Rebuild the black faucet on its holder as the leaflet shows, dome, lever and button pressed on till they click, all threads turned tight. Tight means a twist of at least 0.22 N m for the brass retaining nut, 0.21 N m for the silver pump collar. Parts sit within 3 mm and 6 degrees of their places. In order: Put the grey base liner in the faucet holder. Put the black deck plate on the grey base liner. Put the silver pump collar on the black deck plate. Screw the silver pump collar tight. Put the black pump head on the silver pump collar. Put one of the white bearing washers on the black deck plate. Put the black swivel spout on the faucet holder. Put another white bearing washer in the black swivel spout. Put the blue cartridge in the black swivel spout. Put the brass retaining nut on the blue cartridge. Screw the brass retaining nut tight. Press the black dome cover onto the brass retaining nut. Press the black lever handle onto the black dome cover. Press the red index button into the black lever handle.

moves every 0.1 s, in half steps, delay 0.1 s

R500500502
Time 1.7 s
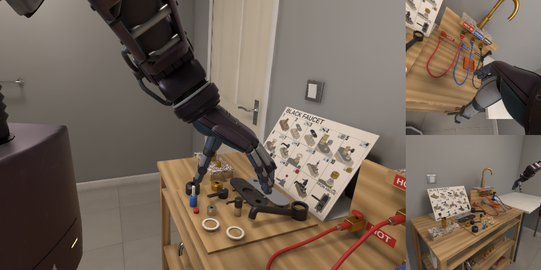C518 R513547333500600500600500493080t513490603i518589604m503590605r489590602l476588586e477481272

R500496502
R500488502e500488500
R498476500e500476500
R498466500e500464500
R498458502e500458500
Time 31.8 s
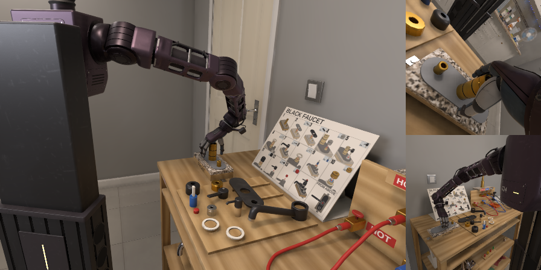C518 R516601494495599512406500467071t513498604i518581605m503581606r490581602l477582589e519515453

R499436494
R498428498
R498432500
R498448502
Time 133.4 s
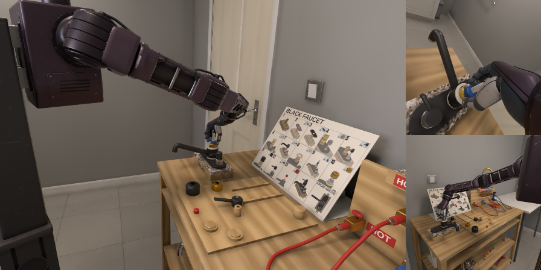C518 R516589493497600502428496569034t512516604i518562605m503563605r489562602l476564592e506528422

R498482498
R500464498t500494500i500507500m500506500r500507500l500507500
R499446494t500490500i500510500m500509500r500510500l501508500
R499436484500502498500t500491500
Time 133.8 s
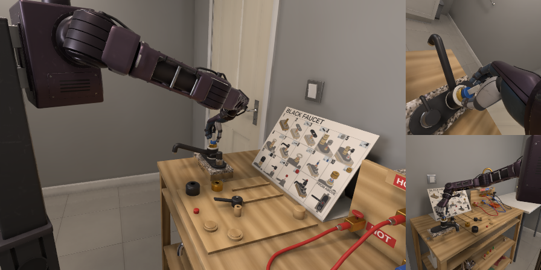C518 R516582492497600502428497569043t512512605i518567605m503567605r489567602l476570592e509525419

R499430459500508498500l501503500
R500438434500512500500l500502500
R502476416500514500500e533486395
R503520407498516500500e519502398
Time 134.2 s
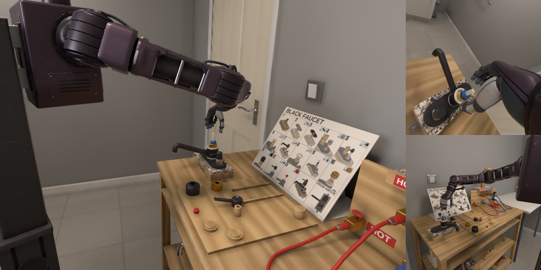C518 R516572481499600502433498574052t512507605i518572605m503572605r489572602l477574592e517521401

R501554410498516498500e507516407
R501570418498514498500e497524419
R500578422498514500500e490524426
R500578422498514500500
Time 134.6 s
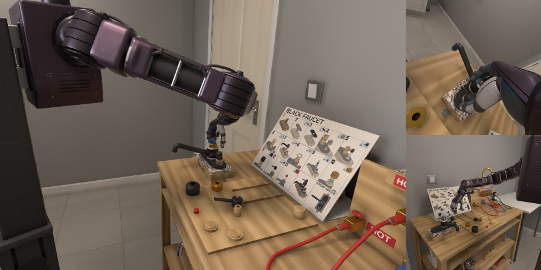C518 R517585463499600501442499581053t512506605i518572605m503572605r489572602l477574592e517525384

R502576422500512498500
R501572430500512498500
R501564447500510498500
R499554467498506498500
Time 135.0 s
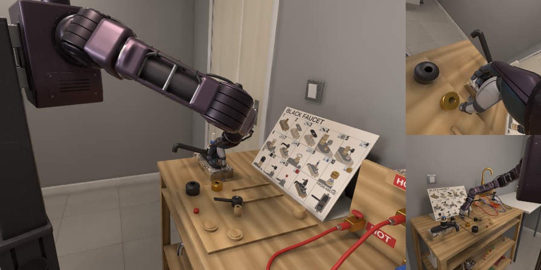C518 R518600449500600500449500586053t512506605i518572605m503572605r489572602l477574592e513529373

R499546486
R499538496
R498520500
R498506500
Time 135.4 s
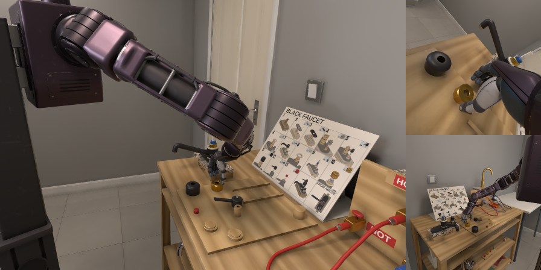C518 R518608447500600500450501586053t512506605i518572605m503572605r489572602l477574592e512533373

hold
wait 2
R498508502
R498518502500502502500
R496524501
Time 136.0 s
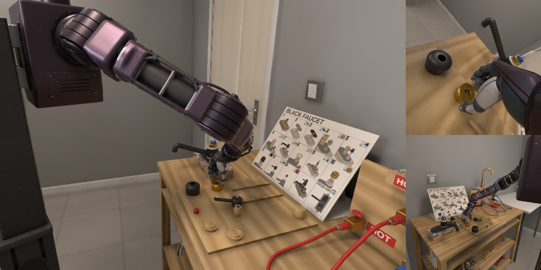C518 R518610447500600500450500587053t512506605i518572605m503572605r489572602l477574592e511534374

R498522500
R498512500
hold
hold
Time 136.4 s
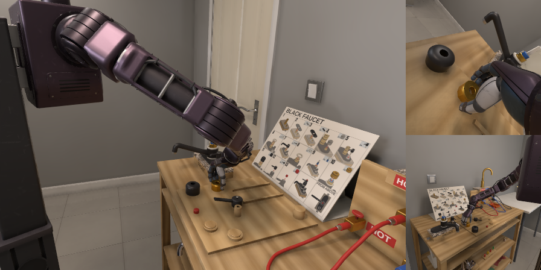C518 R518613447500600500450500587053t512506605i518572605m503572605r489572602l477574592e510536375

Rt500506500i500494500m501494500r500494500l500496500
R498500500t500512500i500488500m501488500r500488500l500490500
Ri500488500m500488500r500488500l500490499
Rt500501500i500499500m499500500r500495500
Rt501506499i500499500m500501500
